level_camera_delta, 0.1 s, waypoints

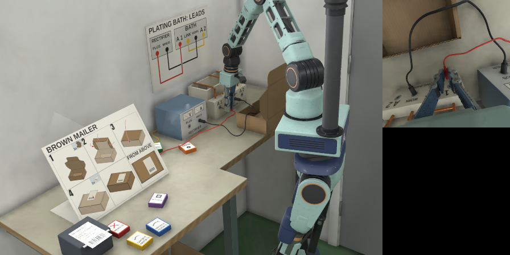R 103 929 2124, -9 99 7, -63 0 -78, 12. Base. Camera 993, -3 43 90, 100 8 0

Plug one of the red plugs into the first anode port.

R494500503500503500488 B500500500
